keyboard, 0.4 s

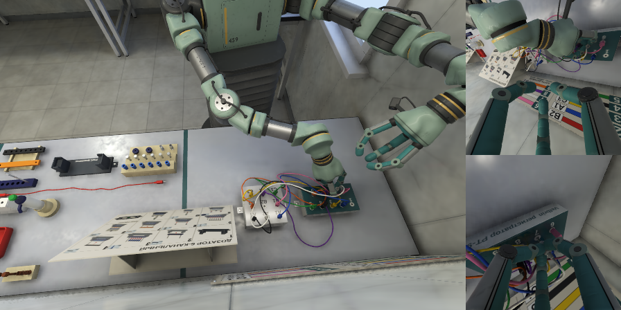R 351 698 224, 49 79 -37, 64 -61 -47, 2, tips 0 -5 141, 11 2 144, -11 3 144. L 331 458 225, -55 79 -27, 71 61 35, 27, tips 0 21 146, 19 -11 147, -19 -11 146. Base. Camera 777, 0 89 45, 100 0 0

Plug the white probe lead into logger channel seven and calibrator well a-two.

R> d1 f7 s2 z6
